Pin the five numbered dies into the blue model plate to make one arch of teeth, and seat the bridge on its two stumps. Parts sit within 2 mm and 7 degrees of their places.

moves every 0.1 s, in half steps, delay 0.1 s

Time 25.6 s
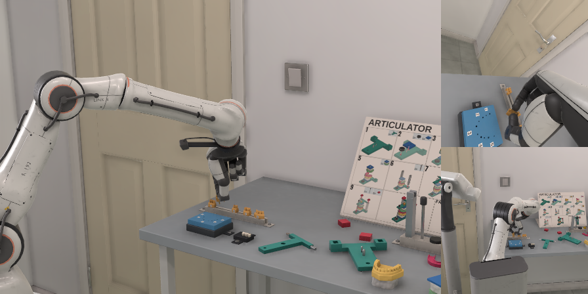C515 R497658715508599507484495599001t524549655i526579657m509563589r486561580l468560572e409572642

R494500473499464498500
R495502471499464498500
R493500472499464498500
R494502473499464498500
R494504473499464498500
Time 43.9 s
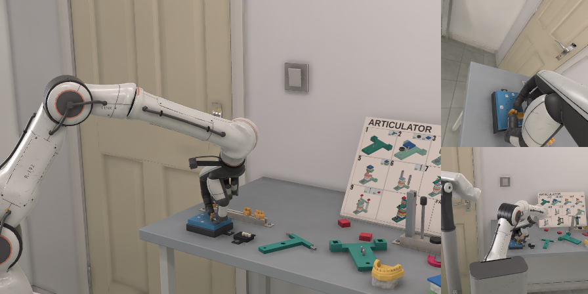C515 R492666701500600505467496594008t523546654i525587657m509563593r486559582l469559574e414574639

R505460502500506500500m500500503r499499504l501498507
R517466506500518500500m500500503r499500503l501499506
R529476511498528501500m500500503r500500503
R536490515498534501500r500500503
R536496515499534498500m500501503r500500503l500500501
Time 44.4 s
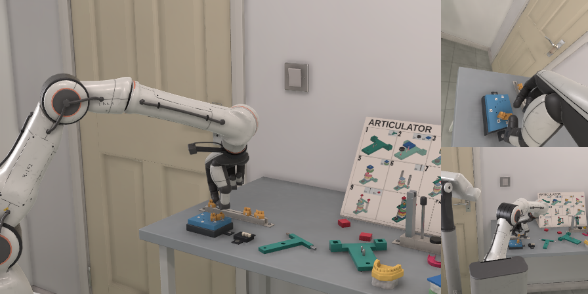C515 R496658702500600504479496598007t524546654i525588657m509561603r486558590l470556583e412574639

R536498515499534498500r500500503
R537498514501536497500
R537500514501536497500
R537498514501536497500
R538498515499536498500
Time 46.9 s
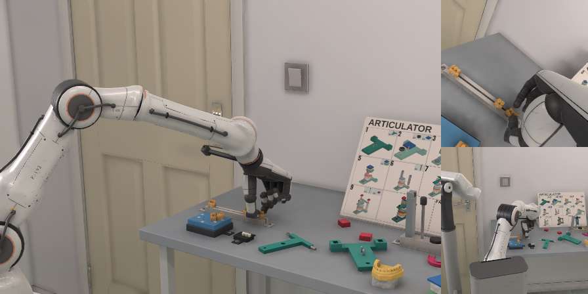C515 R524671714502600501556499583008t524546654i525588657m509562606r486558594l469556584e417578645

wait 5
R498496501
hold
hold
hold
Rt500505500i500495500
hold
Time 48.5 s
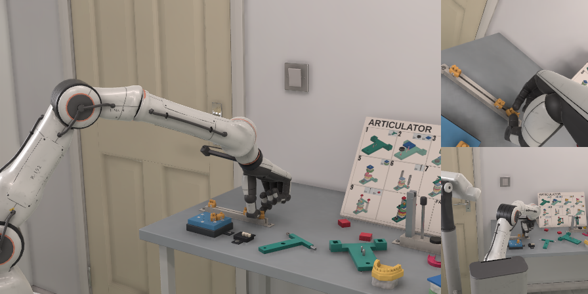C515 R524671714502600501556498583002t524548655i526580657m509562606r486558594l469556584e417578645

Rt500502500i500499499
Rt501504499i501498498m500500498r500500498l501500499
Rt501506498i501496497m500499495r500500496l501501496
Rt500504499i500497498r500500496
Rt500503499m500500495r500500496l500500496
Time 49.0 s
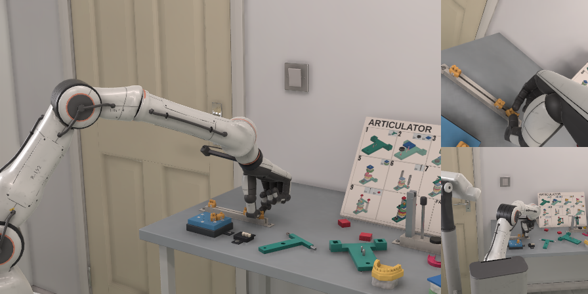C515 R524671714502600501556498583001t524548655i526578657m509562603r486558592l470556583e417578645

Ri500498499m500500496r500500496l500500497
Rt501503499m500501496r500501497l500501497
hold
R499494498
R499488498
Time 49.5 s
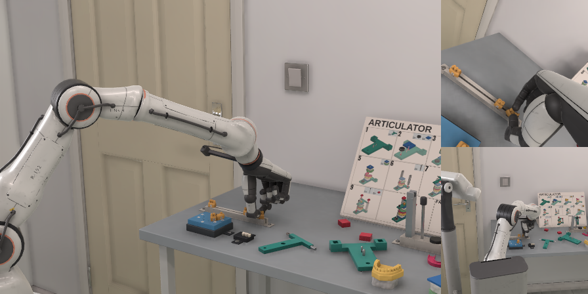C515 R524670714502600501556498583001t524548655i526579657m509562596r486558586l470557577e417578645

R499480498
R497476499
R497474499501500502500
R497472499
R499474498
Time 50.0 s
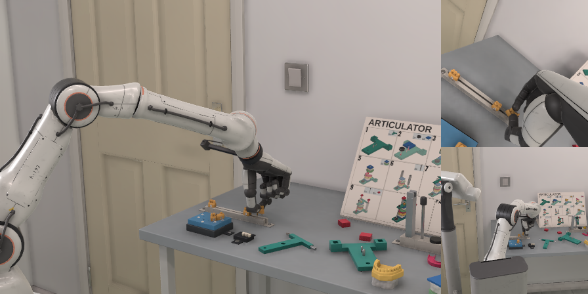C515 R524666714501600501556498583001t524548655i526579657m509562596r486558586l470557577e416577645

hold
hold
hold
hold
R486490496499500498500
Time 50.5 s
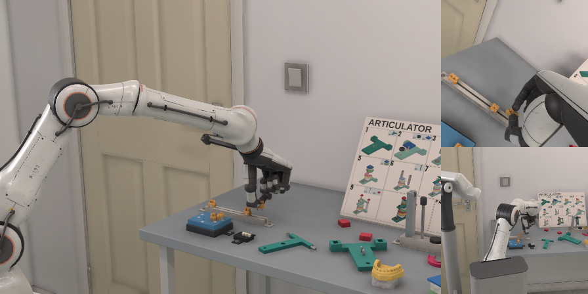C515 R524663714501600501556498583001t524548655i526579657m509562596r486558586l470557577e416577645

R472482490
R450470484496500493500
R433468478492500490500r499501499
R412474473490498487500t501504498i501497498m500500499r499501498l500500499
R400488469489498488500t501505498i501496498m500500497r500501497l500501498
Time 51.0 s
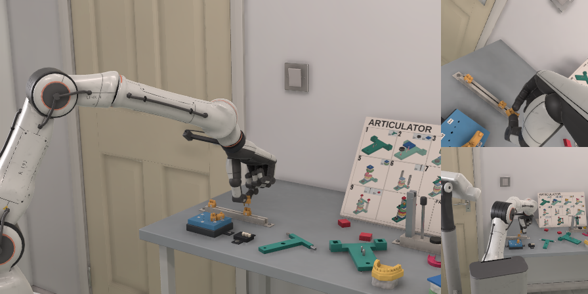C515 R513658710507600498556498582001t524548655i526579657m510562596r486559585l469557577e405570641

R393496468489498488500m500500496r500501497l500501497
R401500470489500488500t501506498i501495498m500501496r500501497l501501497
R420510476489500492500t501506497i501495497m500501497r500501497
R445520483491498496500m500501498r500501497l500501498
R472526490m500501498
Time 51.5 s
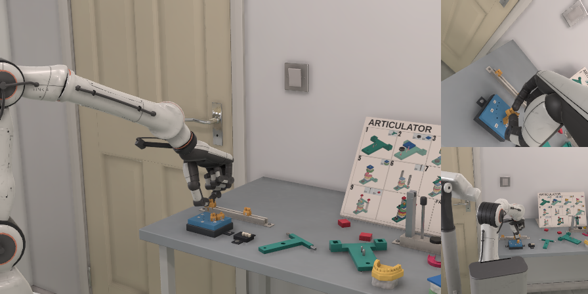C515 R489658702519598490556498583001t524549655i526579657m510563591r486560581l469559573e379562631

R489522497
R497514499t501505498i501496498r499501499
Rt500503499i500497499m500499501r499500501l501499501
Rt500502499m500499503r500499503l501499503
Rm500499505r500499504l501498503
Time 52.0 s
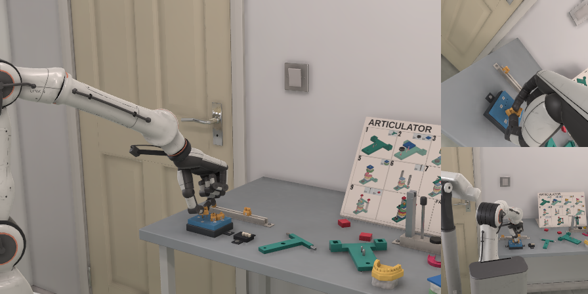C515 R486662701519598488555500583001t524549654i526579658m510564590r485560580l469559573e377562630

Rr500499503l501499503
Rm499499503r500499502l501499502
hold
R502500499
hold
hold
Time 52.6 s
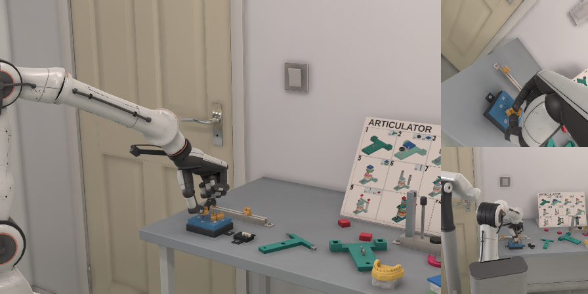C515 R487662701518598488555500583001t524549654i526579658m509562595r486559585l469557577e377562630

hold
R499502498502500499500
R501506497503500501500
R502506499
R499500503
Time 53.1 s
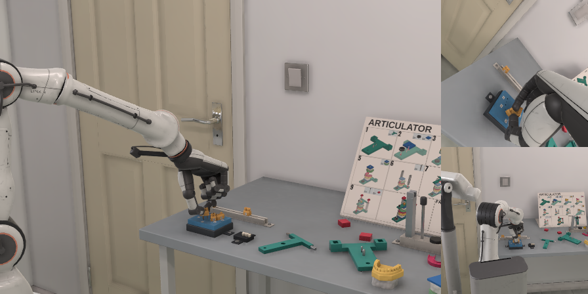C515 R487663701518598489555499583001t524549654i526579658m509562595r486559585l469557577e378562630

R496500500
R495498496
R497498499
R500500504
R498500501
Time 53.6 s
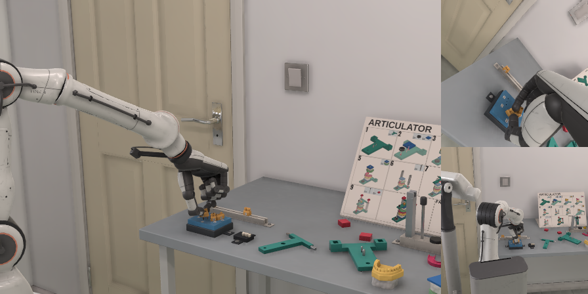C515 R487664701518598489555499583001t524549654i526579658m509562595r486559585l469557577e378562630

R495500496
R496498497
R498500501501500502500
R503504501504500507500t501503499m500500501r500500501l501500501
R507506496509500511500
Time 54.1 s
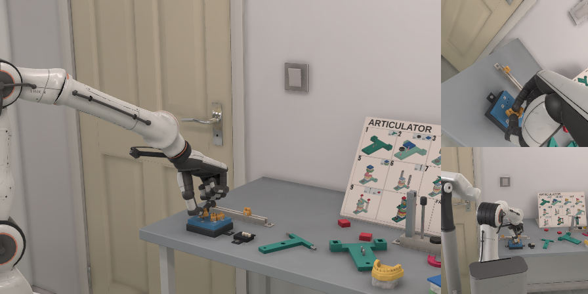C515 R486664701518598490555499583001t524548654i526579658m509562595r486559585l469557577e378562630

R504506495508500510500
hold
Rm500501500r500500499l500500499
hold
R499500498501500502500t501504499i501496498m500501499r500501498l500501499
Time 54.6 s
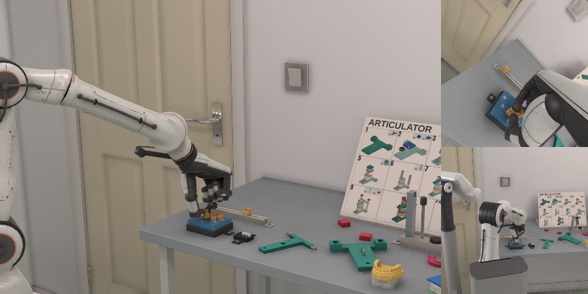C515 R487665701512599494555499583000t524549654i526579658m509562595r486559585l470557577e380562631

R503504496509500511500t501504498m500501497r500501497l501501498
R506508494516500521500t501505498i501495497m500501496r500501497l501501497
R504510495513500516500m500501496r499501497l500501497
R502512499r499501497
R500512500l500501499
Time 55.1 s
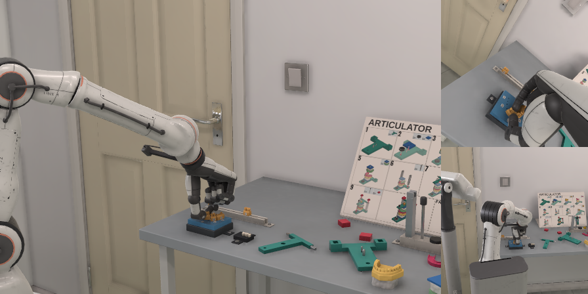C515 R487666701502600501555498583001t524549654i526579658m509564591r486560581l469558574e385563632

R497512499m500500499r500501499
hold
hold
R498504501t500503499i500497499
R498498501t500500501i500499500
Rt500499500i500501500
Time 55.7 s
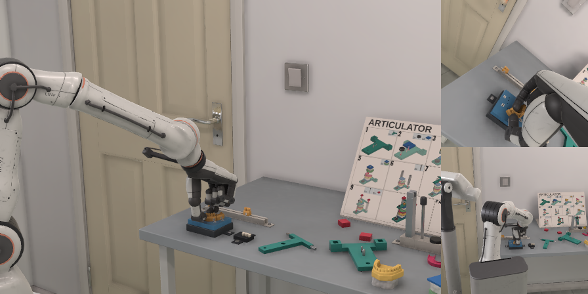C515 R488667701502600502555497583002t524548654i526579657m509564589r486561580l469559573e385563633

Rt500498500i500502500
Rt501497500i500503500
R499498498t501497500i500503500
R499490498t500497500i499507500m500499506r500497504l501498503
R499480498t500499500m500499508r500496505l500498504
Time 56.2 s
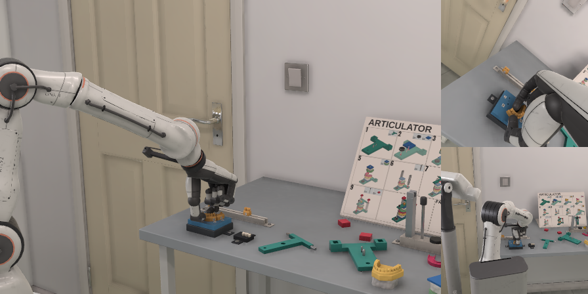C515 R487667701501600502555498583006t524545654i526582657m509564589r486561580l469559573e385563632

R501468502t500501500m500500508r500498509l501497508
R500462509m500500508r500499507l500499505
R501464534500502500500m500499507r500500506l501500502
R504474562m500499505l501500502
R505488584502502499500r500500503
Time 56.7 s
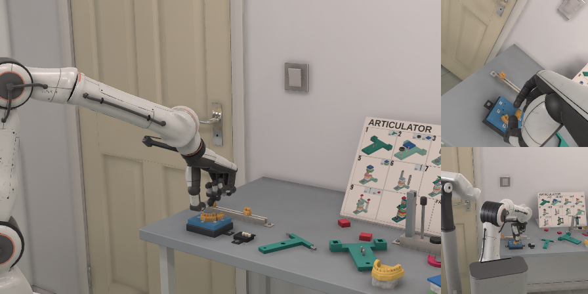C515 R488659704502600502556497583009t524545654i525588657m509562602r486557591l469556580e384563632

R506498593502504499500m500500502l500500502
R503502597l500500502
R504506594503502496500
R503518576503502496500l501499502
R502530556503502498500
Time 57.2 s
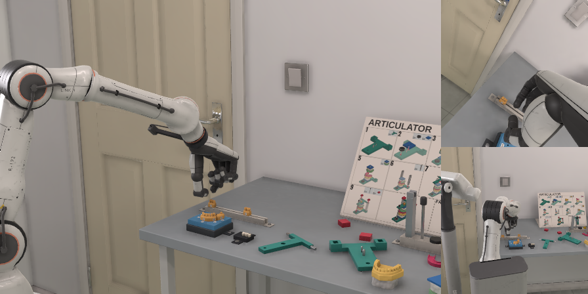C515 R489659728502600502558497582008t524545654i525588657m509562605r486557594l469556583e392566641

R502532536
R500524521
R499512507
hold
hold
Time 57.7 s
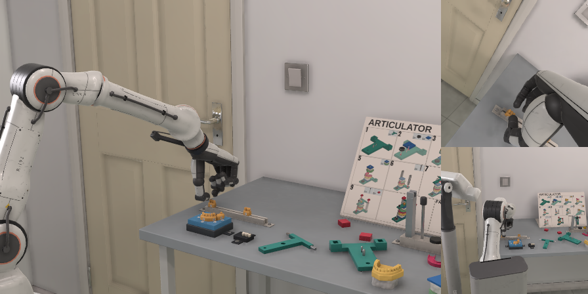C515 R490665738502600503558496581008t524545654i525588657m509562605r486557594l470555585e396568647

hold
R499500498
hold
R504502503
R507504508
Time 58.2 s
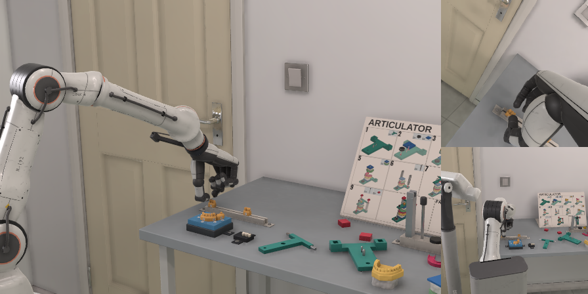C515 R489666738503600503559496581008t524545654i525588657m509562605r486557594l470555585e396568646

R507510508500498500500
R502516503
R500518500500498500500
R497516499
R499508498
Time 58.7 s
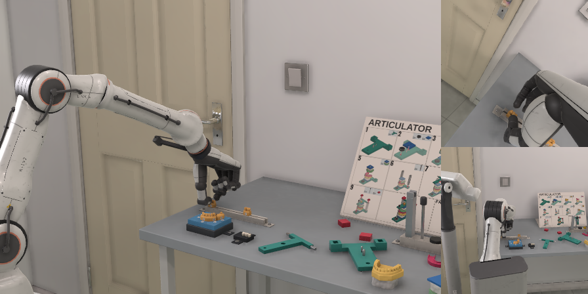C515 R491669740502600503557496582008t524545654i525588657m509562605r486557594l470555585e399570648

hold
hold
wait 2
Rt500502500i500496499
Rt500505500i500494499
Ri501494500
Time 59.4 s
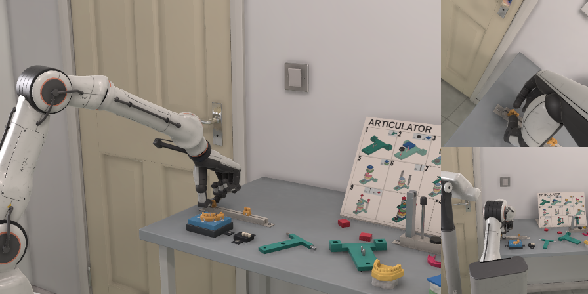C515 R491671740502600503557496582006t524547654i525586657m509562605r486557594l470555585e399570649

Ri501495500
Rt500498500i500495500
Ri500495500
Ri500495500
Rt500501500i500498499
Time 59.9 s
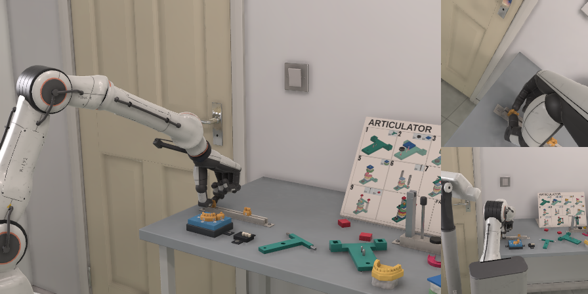C515 R491671740502600503557496582001t524548654i526578657m509562605r486557594l470555585e399570649

Rt500503499i500498498m500500499r500500499l500500499
Rt501506498i501496497m500500496r500500496l501501497
Rm500499495l501501496
Rt501507498i501495498m500500495r500500496l501501496
Rm500500495r500500496l501501496
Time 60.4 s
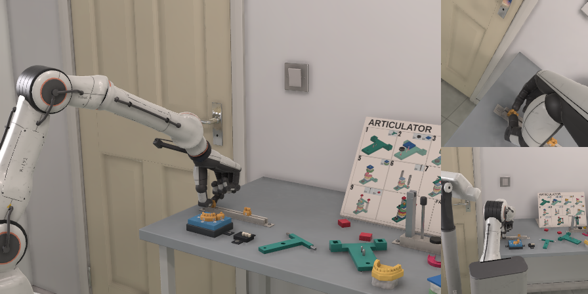C515 R491671740502600503557496582000t524548655i526578657m509561601r486557590l470556581e399570649

Rm500500496r500500496
Rm500500496r500501496l500501497
Ri501494497m500500496r500501496l500501497
R499492498m500500496r500501496l500501497
R499486498m500500496r500501496l500501497
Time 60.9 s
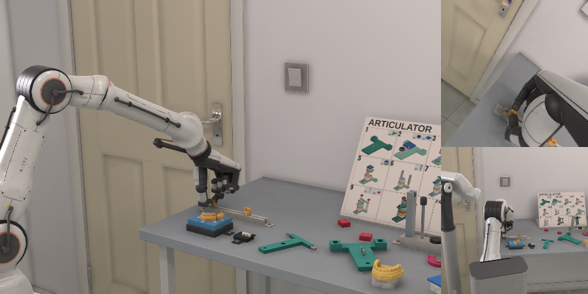C515 R491670740502600503557496582000t524549655i526578657m509562594r486558584l470558575e399570649

R499478498
R497474499m500502498r499502498l500501498
R497470499
R499472498
R499482498m500501499r500502499
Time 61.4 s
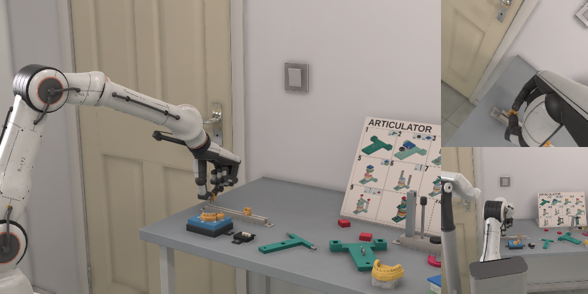C515 R491664740503600503557496582001t524548655i526578657m509563590r486560580l469559572e397569647

hold
hold
hold
R498490488499504498500
R495482478497510499500
R492478470495522498500
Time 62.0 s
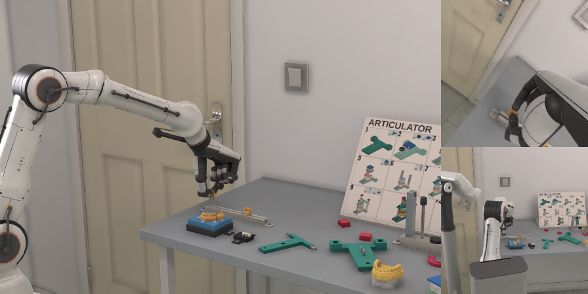C515 R491663739503600503558496581001t524548655i526578657m509564589r486561579l469559572e396568647

R491480468494530497500
R491482468494534497500
R493486467492536498500
R492490465490536499500
R492492465491536496500
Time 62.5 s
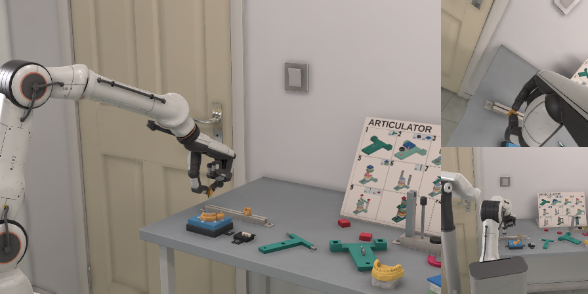C515 R489658730504600497578499563001t524548655i526578657m509564589r486561579l469559572e389565642

R494496464491536496500
R494496464491534496500
R494498464489534497500
R492498465490536499500
R494500464490536499500
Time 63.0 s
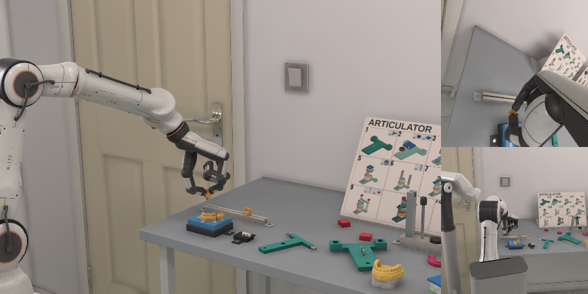C515 R487657720504599490594500534001t524548655i526578657m509564589r486561579l469559572e385564641

R494500464492534498500
R494500464491536496500
R493502463489536497500
R493512467490532499500
R495520471493528499500
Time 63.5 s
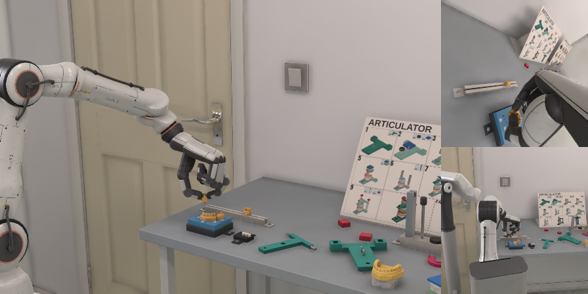C515 R486657710502598483600498501001t524548655i526578657m509564589r486561579l469559572e385565643

R497524481496518500500
R498522492
R498514497
R499504498497500499500t501507497i501495498
R499498498
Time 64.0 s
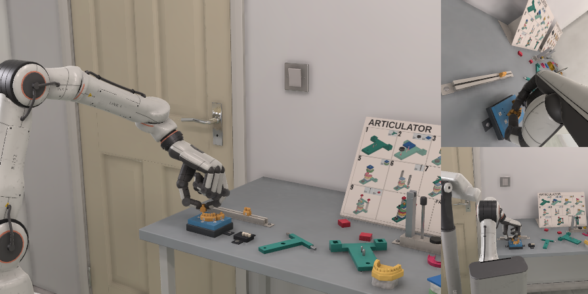C515 R485663706499598480599498487001t524548655i526578657m509564589r486561579l469559572e387566646

hold
hold
hold
R498504497
R497508495502500499500
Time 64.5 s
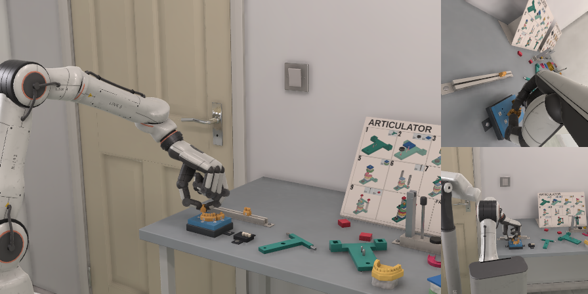C515 R485663706500598479599497487001t524549655i526579658m509564589r486561579l469559572e387566646

R503506496
hold
R500502500
R496502500
R498500501
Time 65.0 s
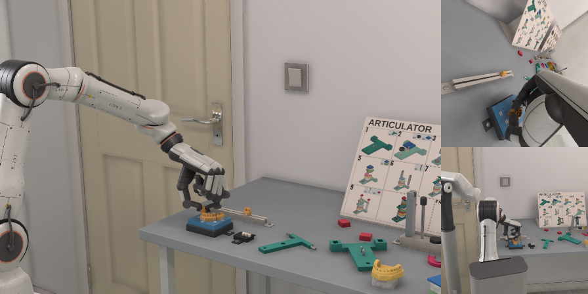C515 R485664706500598479599497487001t524549655i526579658m509564589r486561579l469559572e387566646

R503500501
R500500500
R496500500
R497500502
R501500502502500499500
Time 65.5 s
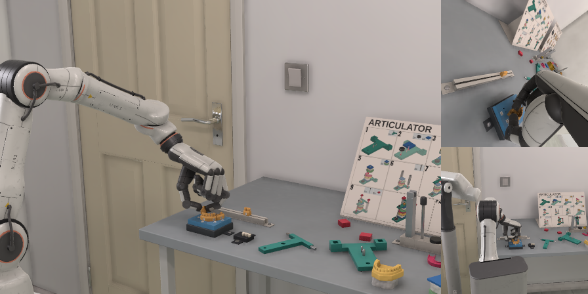C515 R485664706500598479599497487001t524549655i526579658m509564589r486561579l469559572e387566646

R500504496508500498500
R499506489514500497500
R498504492512500498500
hold
R499498498
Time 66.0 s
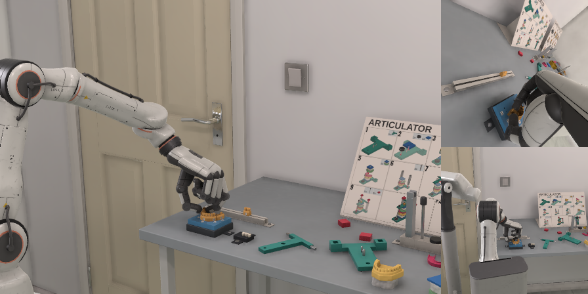C515 R485665706502599487599497487001t524549655i526579658m509564589r486561579l469559572e386565643

hold
hold
hold
R498502497506500494500
R499504494512500489500
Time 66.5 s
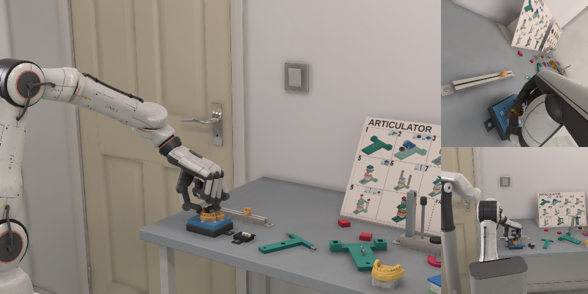C515 R485665706502599487599496487001t524549655i526579658m509564589r486561579l469559572e385565643

R498504492516500484500
R499506494515500485500
R498510497509498491500
R501512497
R502512499
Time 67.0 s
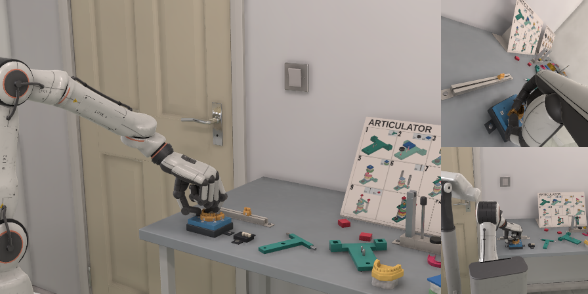C515 R485667705513599498598487487001t524549655i526578658m509564589r486561579l469559572e381563638

R501512497
hold
R501510497
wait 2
R499504498t501504499i500498499
R499498498t500501500i500500501
Rt500499500i500501500
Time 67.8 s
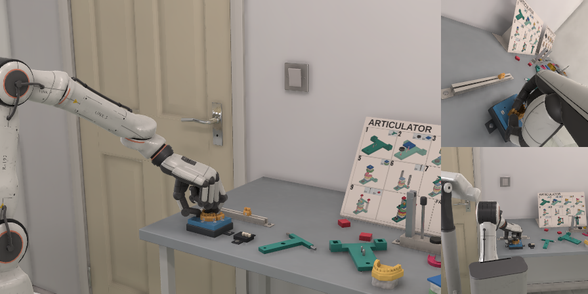C515 R485667705513599498598487487002t524548655i526578657m509564589r486561579l469559572e381563638

R499498498t500498500i500502500
Rt500497500i500503500
R497498499t500496500i500503500
R497490499t500496500i499508500m500498506r500498505l501498504
R500478500t501499500m500497510l500498504
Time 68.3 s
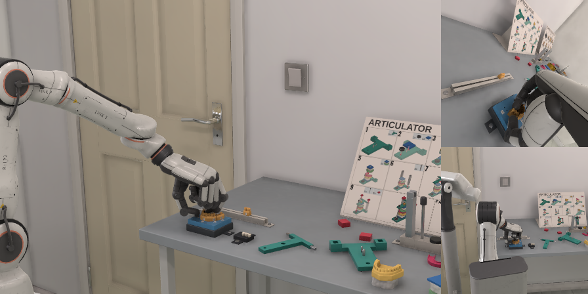C515 R485667705512599498598487487007t524544655i526582657m509564589r486561580l469559572e381563638

R504464503500496500500t501502500m500498511r500496506l501497508
R509458504501490502500i499501499m499500509r500498507l500499505
R520466507501480502500m499501506r500499506l500500504
R531482510499470503500r500501505l500500502
R536492515499464503500i500499500r500500503l501500502
